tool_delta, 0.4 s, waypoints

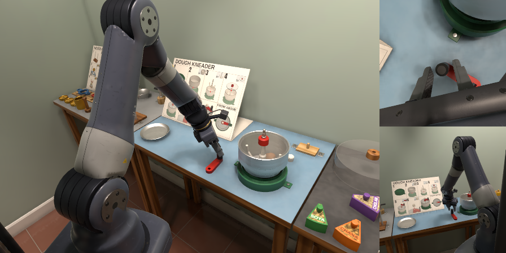R 47 556 720, 39 92 5, 14 -1 -99, 37. Base. Camera 1390, -6 53 85, 99 11 0

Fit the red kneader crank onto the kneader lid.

R495500522500500500463 B500500500
